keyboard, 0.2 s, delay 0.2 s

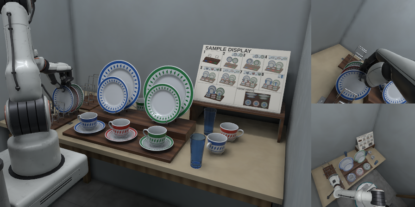R -485 436 1385, 14 94 30, 40 -33 85, 0, tips 22 58 176, 34 76 178, 9 76 177, -14 58 82, -31 58 74. Base. Camera 1367, 0 35 94, 100 -1 0

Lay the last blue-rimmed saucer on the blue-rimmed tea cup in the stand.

> d3 r29 w6 k2 j1 ring 0 2 -1 little -1 1 0
